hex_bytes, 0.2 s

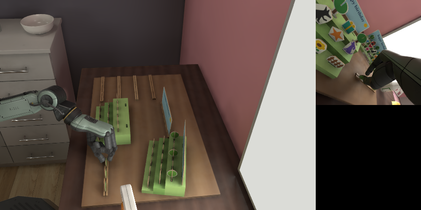R -156 748 641, 19 88 -43, 98 -21 -1, 0, tips 19 44 148, 21 69 150, 8 53 90, -13 48 80. Base. Camera 797, 2 63 78, 100 -3 0

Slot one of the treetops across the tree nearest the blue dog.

8127FE829800800800FFF80181380180E7CF802800800800800800800800800800
